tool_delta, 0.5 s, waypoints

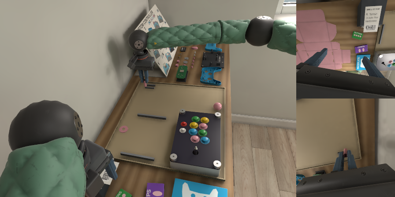R -83 574 815, 0 100 1, -96 0 27, 12. L -158 404 177, 0 100 0, 53 0 85, 110. Base. Camera 1447, -7 65 76, 99 11 0

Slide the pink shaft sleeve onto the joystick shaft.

R642388457500501500488 L500500500 B500500500
